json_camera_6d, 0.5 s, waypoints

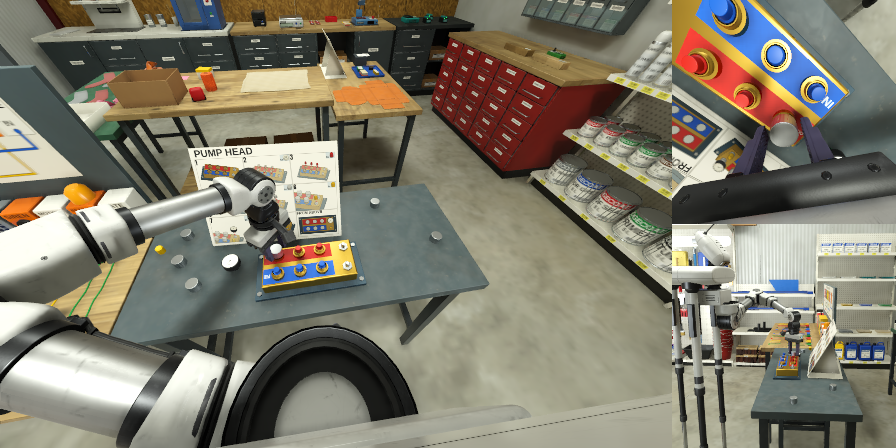R -167 72 622, -1 65 76, -47 67 -57, 44. Base. Head -7 50. Camera 605, 0 -65 -76
{"arm": {"position": [-0.167, 0.072, 0.622], "rotation": [0.882, 0.364, -0.300, -0.472, 0.668, -0.575], "gripper": 0.044}, "base": [0.000, 0.000, 0.000], "head": [-0.123, 0.866]}

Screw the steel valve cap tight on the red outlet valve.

{"arm": {"position": [-0.166, 0.071, 0.622], "rotation": [0.981, -0.144, 0.128, 0.192, 0.750, -0.633], "gripper": 0.022}, "base": [0.000, 0.000, 0.000], "head": [-0.123, 0.866]}
